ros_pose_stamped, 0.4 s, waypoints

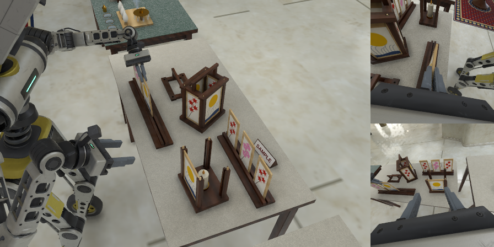R 431 -211 1171, 63 53 -57, 64 -77 0, 59. L 378 380 930, 32 -66 -68, -91 -41 -3, 5. Base. Camera 624 -727 1860, -4 67 -74, 100 6 0
right_pose: {position: {x: 0.4312, y: -0.2107, z: 1.1707}, orientation: {x: -0.834, y: -0.302, z: -0.433, w: 0.158}}
right_gripper: {position: 0.0589}
left_pose: {position: {x: 0.3784, y: 0.3797, z: 0.9302}, orientation: {x: 0.768, y: -0.501, z: 0.342, w: 0.206}}
left_gripper: {position: 0.0053}
base: {forward: 0.0000, left: 0.0000, turn_left: 0.000}

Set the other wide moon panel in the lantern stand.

right_pose: {position: {x: 0.4310, y: -0.2110, z: 1.1709}, orientation: {x: -0.834, y: -0.302, z: -0.433, w: 0.158}}
left_pose: {position: {x: 0.3826, y: 0.3728, z: 0.9934}, orientation: {x: 0.775, y: -0.491, z: 0.344, w: 0.201}}
left_gripper: {position: 0.0003}
base: {forward: -0.0002, left: 0.0000, turn_left: 0.000}
